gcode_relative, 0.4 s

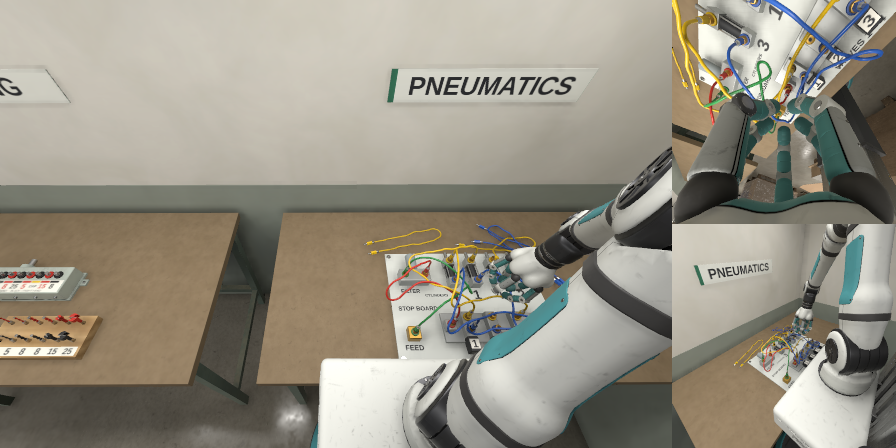R 364 -254 261, 5 18 -98, -91 41 3, 27, tips 0 -21 147, 20 -7 147, 13 18 147, -13 17 147, -21 -7 147. Base. Camera 17 186 933, 64 0 -77, 0 -100 0

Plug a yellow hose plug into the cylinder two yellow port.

G91 G1 X76.4 Y79.2 Z5.4 A-2.9 B-2.7 C23.7 S9.4
M100 (thumb) 0.0 0.1 -0.3
M100 (index) -2.7 0.5 -0.1
M100 (middle) -2.5 -3.9 -0.1
M100 (ring) 1.7 -1.7 -0.1
M100 (little) 4.2 1.9 -0.1
